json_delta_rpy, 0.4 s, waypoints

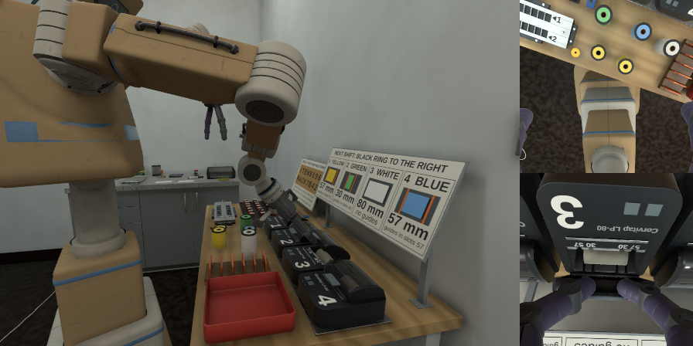R 463 -333 105, 59 -23 -77, 37 93 0, 18, tips 0 -18 146, 0 17 147. L 347 -4 363, 0 0 -100, 0 -100 0, 126, tips 0 75 146, 0 -74 147. Base. Camera 46 -743 367, 54 83 -16, 84 -55 -1

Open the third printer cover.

{"right": {"position": {"x": 59.2, "y": -24.2, "z": 38.0}, "rotation": {"roll": 0.0, "pitch": -0.6, "yaw": -0.5}, "grip": 0.17, "thumb": {"thumb_x": 0.0, "thumb_y": -3.0, "thumb_z": 0.0}, "index": {"index_x": 0.0, "index_y": 3.1, "index_z": 0.0}}, "left": {"position": {"x": 0.2, "y": -0.1, "z": -0.2}, "rotation": {"roll": -0.1, "pitch": 0.0, "yaw": 0.0}}, "base": {"forward": 0.4, "left": 0.2, "turn_left": 0.0}}
